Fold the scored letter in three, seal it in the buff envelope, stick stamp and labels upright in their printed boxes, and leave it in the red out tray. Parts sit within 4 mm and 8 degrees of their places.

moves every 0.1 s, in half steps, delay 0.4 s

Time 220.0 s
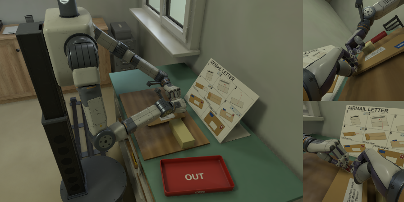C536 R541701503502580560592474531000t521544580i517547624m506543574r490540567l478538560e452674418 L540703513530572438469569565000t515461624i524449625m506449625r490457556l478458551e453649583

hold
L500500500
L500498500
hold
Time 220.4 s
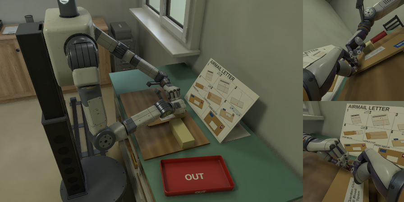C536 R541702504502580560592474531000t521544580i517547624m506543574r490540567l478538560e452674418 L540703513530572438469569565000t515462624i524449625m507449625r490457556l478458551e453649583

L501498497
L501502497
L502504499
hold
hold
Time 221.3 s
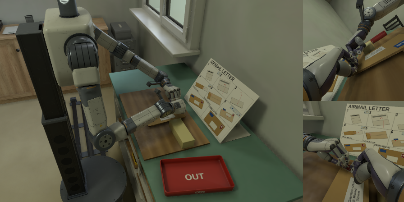C536 R541702504502580560592474531000t521544580i517547624m506543574r490540567l478538560e452674418 L540703513530572438469569565000t515462624i524449625m507449625r490457556l478458551e453649583

R498508505
R499508503
R499506503
R501508502
R501506502
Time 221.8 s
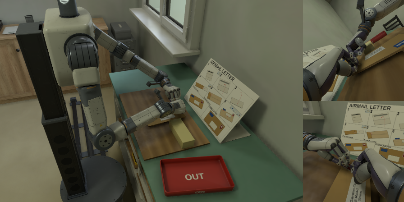C536 R541703505502580560592474531000t521544580i517547624m506543574r490540567l478538560e451675419 L539703513530572438469569565000t515461624i524449625m506448625r490457556l478458551e453649583

hold
hold
Lt500499500i500498500m501498500l501500500
Lt501500500
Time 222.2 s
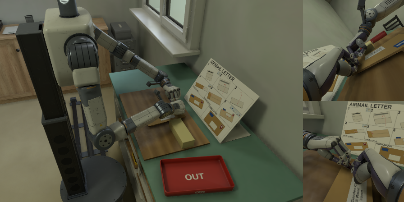C536 R541704505502580561592474531000t521544580i518547624m506543574r490540567l478538560e451675419 L539703513530572438469569565000t515461624i524449625m506448625r490457556l478458551e453649583

Ri499503501 Lt500500499
Lt500501500i500498500m500498500
Lt500501500i500498500m500498500
Lt500500501
Li500498500m500498500
Li501498500m500498500
Lt500501500i501497501m500498500
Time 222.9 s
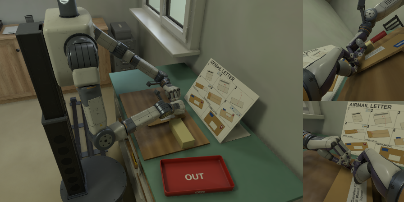C536 R541704505502580561592474531000t521544580i517547624m506543574r490540567l478538560e451675419 L539703513530572438469569565000t515461624i524446626m507446626r490457556l479458551e453649583

Ri499503501 Li501497501m500497501
hold
hold
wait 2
R500506500 L500502500
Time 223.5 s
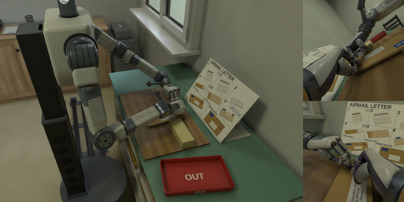C536 R541704505502580561592474531000t521544580i517548625m506543574r490540567l478538560e451675419 L539703513530572438469569565005t515461624i525441626m507441626r490457556l479458551e453649583

R500508500i500501500 L501502502
L499502503
R498510501 L500502504
hold
R498512501i499500500 L499500507m500500499
L499500507
R498514501i500499500 L497500508
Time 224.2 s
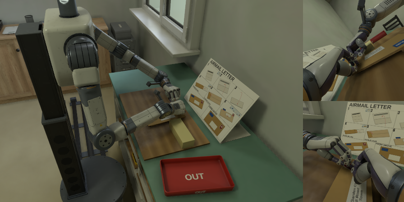C536 R541704505503579561591474531000t521544580i517549625m506543574r490540567l478538560e451675419 L539703513530572438469569565005t515460624i525441626m507441626r490457556l479458551e452649583

Ri500498500 L499500507
R498514501i500499500 L499500507
L497500508
Ri500499500 L497500508
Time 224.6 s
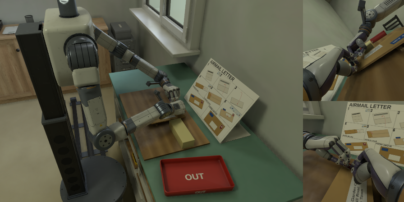C536 R541704505503579561591473530000t521544580i517549625m506543574r490540567l478538560e451675419 L539703514530572438469569565005t515461624i525441626m507441625r490457556l479458551e452648584

R498508501 L498500505
hold
hold
Ri500498499 L498496510
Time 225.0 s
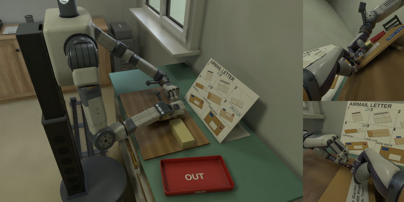C536 R541705505503579561591474531000t521544580i517549625m506543574r490540567l478538560e452675419 L538703516530572438469569565005t515461624i525441626m507441625r490457556l479458551e451648585

R496508500 L495490518503498501500
Ri500497499 L491482526506498504500i499498500m499499500
R493508499i499500500 L490474526511498504500m499498500
Ri500499500 L489466529514496507500
Ri501496499 L487464530517494510500i499498500m499498500
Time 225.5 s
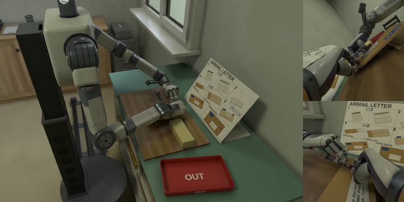C536 R541705505503579561591474531000t521544580i517549625m506543574r490540567l478538560e452675419 L538703516530572438469569565005t515461624i525441626m507441625r490457556l479458551e451648586

R496508500 L488462532518494512500i499498500
Ri501494498 L489464529517496510500
R493508499 L493476518511498506500i499498500m499500500
R493506499i500494498 Lm499500500
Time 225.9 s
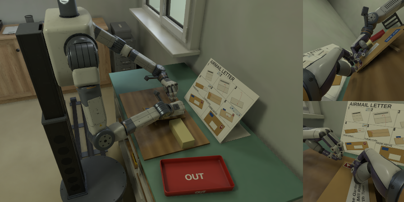C536 R540705505503579561591474531000t521544580i517551625m506543574r490540567l478538560e451675419 L536698522529577443466564569007t515461624i524439626m506439625r490457556l479458551e448643594

R493504499
R496500500i501494498 Li499500500
R493496505i501495498e496500502
R492496512e499500503
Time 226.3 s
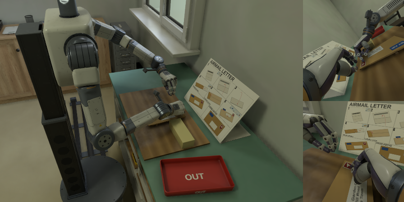C536 R540705505503579561591473530000t521544580i517550625m506543574r490540567l478538560e451675419 L533691527526585453460553574009t515461624i523437626m505438625r490457556l479458551e448632603

R491500515i500501500e504498498 Li499500500
R494504511i499504502e507498495
R498510505e506498493
R500510500i499503501e503500497
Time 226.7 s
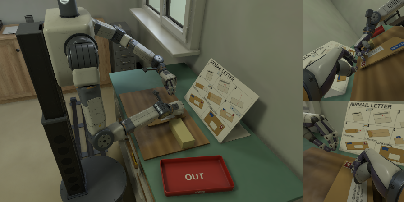C536 R539704505502580560592474531000t521544580i518544623m506543574r490540567l478538560e450675419 L533692528525585453460553575009t515461624i522436626m504438625r490457556l479458551e448631603

Re501500497
hold
R502504499i499503501
R503500501i499503501
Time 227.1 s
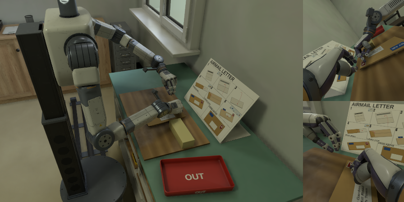C536 R538705507502579561592474531000t521544580i518545623m506543574r490540567l478538560e451674418 L533691528525585453460553575009t515461624i521436626m504438625r490457556l479458551e448631603

R499496507i499504501
R495496513
R493500514i500501501e497502508
R494504511i500499500e503500501
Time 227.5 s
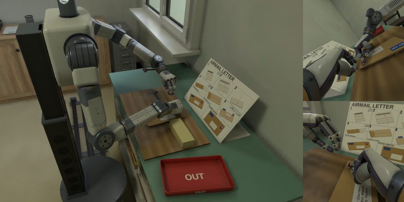C536 R538705507502579561592474531000t521544580i518546624m506543574r490540567l478538560e451674418 L533691528525585453460553575009t515461624i521436626m504438625r490457556l479458551e448631603

R498508505e505498496
R500510500i500501500e503498497
Ri500501500e501500497
hold
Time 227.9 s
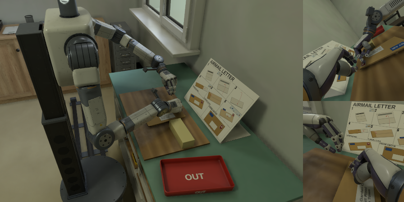C536 R537704509502580560592474531000t521544580i517550625m506543574r490540567l478538560e450675420 L533692528525585453460553575009t515461624i521436626m504438625r490457556l479458551e448631603

R499504498i499503501
R503496497i499503501
R512486488i500498499
R523474477i501496499
R530468469i500497500
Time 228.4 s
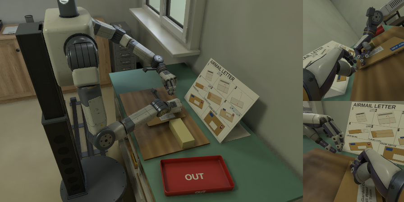C536 R537705510502579561591474531000t521544580i517549625m506543574r490540567l478538560e451675419 L533691528525585453460553575009t515461624i521436626m504438625r490457556l479458551e448631603

R532468469 L500500500
R532472469
R529474472
R520482480
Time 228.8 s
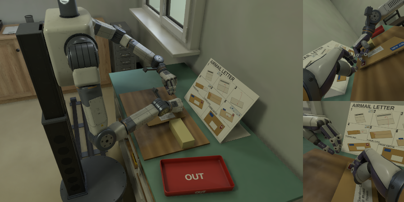C536 R539702508502580560592474531000t521544580i517548624m506543574r490540567l478538560e453674417 L533692528525585453460553575009t515461624i521436626m504438625r490457556l479458551e448631603

R511488491
R503496497
hold
hold
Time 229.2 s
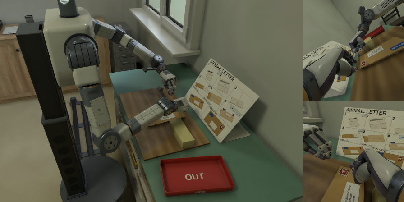C536 R545697502502580560592474531000t521544580i517547624m506543574r490540567l478538560e458672413 L533692528525585453460553575009t515461624i521436626m504438625r490457556l479458551e448631603

hold
R493506499490500491500 L504508485497502497500t500509500i503500499m502498500r500502507l500502506
R487514495479500483500 L510516472491506495500
R482518495473500479500 L510522463487510495500r500502506
R482520493473500479500 L511520465487510495500
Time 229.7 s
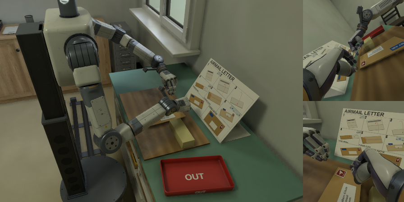C536 R546695500502580560592474531000t521544580i517547624m506543574r490540567l478538560e459672412 L533692528525585453460553575009t515461624i521436626m504438625r490457556l479458551e448631603

R482518495473500479500 L511520465487508495500r500500502l500500502
R482520495476500480500 L512520467489508494500r500500502
R488520497483500486500 L509520470489508494500r500500502
R492522497490498491500 L509518474491506495500r500500502l500500501
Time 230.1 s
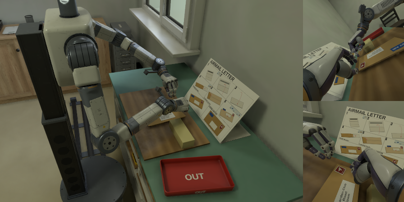C536 R544698499511586549588469535000t521544580i517547624m506543574r490540567l478538560e454673414 L535694522525581447465559573019t515470624i524436625m506436625r490459563l478460557e450638596

R499520498 L505518482
R500516500 L504514489
R500514500 L502510495l501501501
R498512501 L501508497r500501500
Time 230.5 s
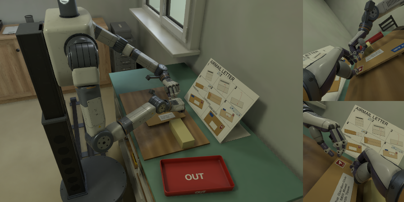C536 R542701498521590538585464539000t521544580i517547624m506543574r490540567l478538560e449674416 L537697516525576440470565570019t515470624i524436625m506436625r490459565l478460558e452643590

R500510500 L500506500
L500506500
Ri500502501 L502504499
L504504498
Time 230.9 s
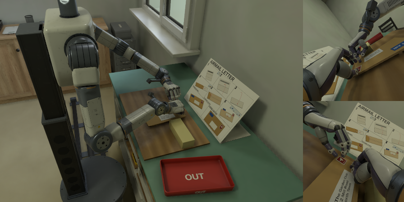C536 R542705497522591536584463541000t521544580i517547624m506543574r490540567l478538560e449674416 L538700514525575438472567569019t515470624i524436625m506436625r490459566l478460559e454645586

L503502497
hold
Ri499502501 L503502497
hold
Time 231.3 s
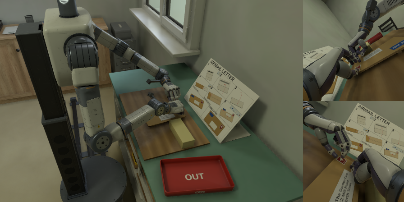C536 R542705497523590536584463540000t521544580i517547624m506543574r490540567l478538560e449674415 L537701513525575438472567569019t515470624i524436625m506436625r490460566l479461560e454646585

L503500497
Ri499503501 L503502497
L503502497
L505502496
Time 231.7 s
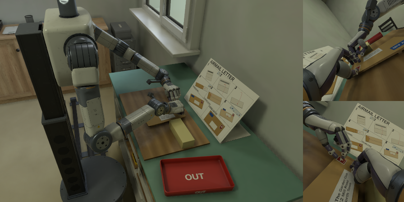C536 R542705497523590536584463540000t521544580i517547624m506543574r490540567l478538560e449674415 L538701513525575438472566569019t515470624i524436625m506436625r490460566l479461560e454646585

Lt499499500
hold
hold
L500504500
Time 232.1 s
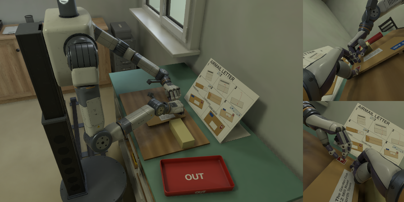C536 R542705497523590536584463540000t521544580i517547624m506543574r490540567l478538560e449674416 L538701513525575439472566569020t515471624i524436625m506436625r490460566l479461560e454646585

L499504503
L500502504t499498500
L501498506
L499490507
R500508500 L501480506t500501500
R497500499i499503501 L504472500505500502500
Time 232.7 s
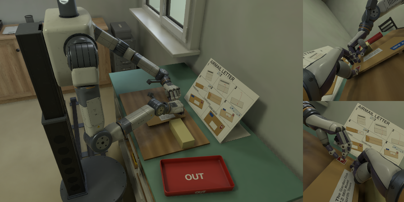C536 R542705497523590536584463540000t521544580i517548625m506543574r490540567l478538560e449674415 L538701513525575439472566569019t515470624i524436625m506436625r490460566l479461560e454646585

R495490498 L509468496511500504500
R484470494500502500500 L512464493513500505500
R467456488501502497500i500499500 L509464492513500505500
R437456481502504488500i500498499 L504474494
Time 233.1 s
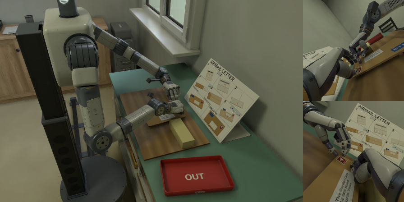C536 R541705497523590536584463540000t521544580i517548625m506543574r490540567l478538560e449674415 L537699514525575439472566569019t515470625i524436625m506436625r490460566l479461560e454645587

R417466475501508478500
R402476471502510471500i500499500e354478490 L498500501501500502500
R395478469505512465500e336462499 L502500499501498502500
R391482469506512463500 L512504488506484504500
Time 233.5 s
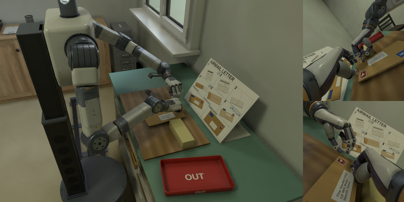C536 R537699496524590536584462540000t521544580i517550625m506543574r490540567l478538560e445674415 L539692513523581445470559575019t514471625i524436625m506436625r490460566l479461560e457638591

R391484469506512463500 L520510476512468508500
R391484469504512463500 L525512472516458511500
R391484471504512463500e347396575 L527514471516454511500
R396486471504512463500e385402557 L527512473515456509500
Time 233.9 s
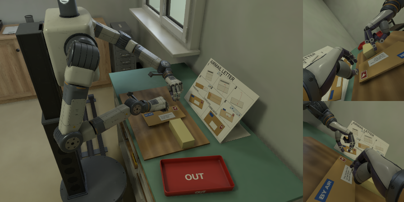C536 R519693490544582536577445533000t521544580i517549625m506543574r490540567l478538560e419670413 L540692512522581446468558575019t514471625i524436625m506436625r490460566l479461560e457636592

R409488472503512466500e422420525 L526512475514460507500
R440492478503508477500e460452502 L519508483511474506500
R469496489502504488500e484480494 L509504492506486504500
R490500498e498496494
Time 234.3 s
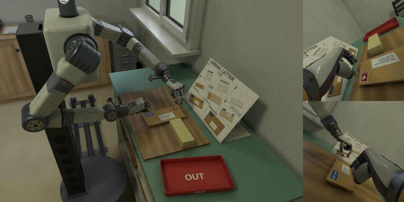C536 R498689484565568533563427526000t521544580i517548625m506543574r490540567l478538560e385654424 L545695507529588462444548568019t514471625i524436625m506436625r490460566l479461560e461631591

hold
hold
hold
hold
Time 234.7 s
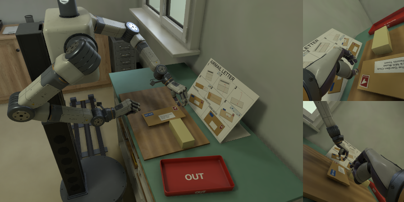C536 R488687480576558531554418522000t521544580i517548625m506543574r490540566l478538560e374642427 L548696505531591472432542560019t515471625i524436625m506436625r490460566l479461560e470622588

Lt505498500i500495501m500499500
Lt528486497i502474501m500488503r500500505l500500501
R500500500 Lt546468485i503445491m500457503r498490535l499500514
Lt546451469i502438480m499429490r494448554l492479540
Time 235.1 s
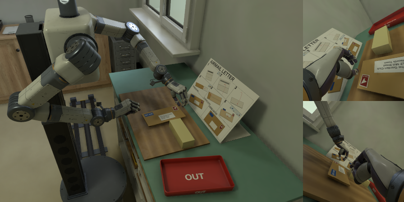C536 R488687480576558531554418522000t521544580i517548625m506543574r490540566l478538560e374642427 L548696505531591472432542560019t515471625i524436625m506436625r490460566l479461560e470622588

Lt522444457i500453477m498432480r492404531l482436537
Lt497454462i500471478m498453475r495410502l480422513
Lt488473477m499479483r498443478l484439488
Lt493491493i499497498m500494494l495474485
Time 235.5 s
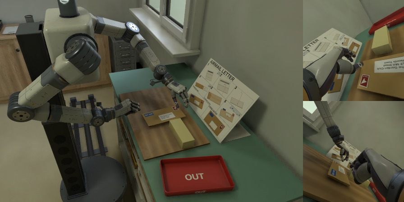C536 R488687480576558531554418522000t521544580i517548625m506543574r490540566l478538560e374642427 L548696505531591472432542560033t551452618i527398624m506409630r490459587l479462568e470622587

Lt498506505i493522518m499522514r500503502l498495496
Lt494521512i490555530m499568519r502548520l502517510
Lt483535512i492581523m501599488r506591501l512560510
Lt471544502i497571508m502580458r507589462l519576480
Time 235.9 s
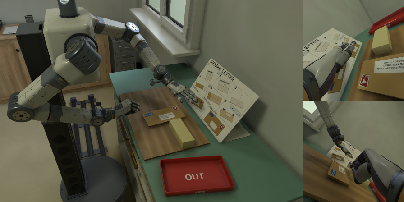C536 R488687480576558531554418522000t521544580i517548625m506543574r490540566l478538560e374642427 L548696505531591472432542560030t560399575i527358599m505349605r483360603l458384591e470622587

Lt470538494i500543498m504540452r505554450l516558459
Lt480524493l510522462
Lt491510498m500502491
Lt497503499i501504499r500500494l501500495
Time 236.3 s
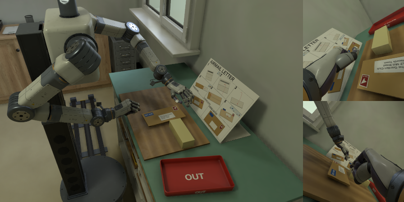C536 R488687480576558531554418522000t521544580i517548625m506543574r490540566l478538560e374642427 L548696505531591472432542560000t548423588i516423629m503436614r487429616l465421603e470622587

Rt500500502i500503501m500500501 Lt497502498i500502499
Rt499498518i499517504m499501512 Lt498502499i500501500
Rt497481538i501537504m499514535 Lt499501498i500501500r500499499
Rt495458541i504544501m499537547 Lt500500499
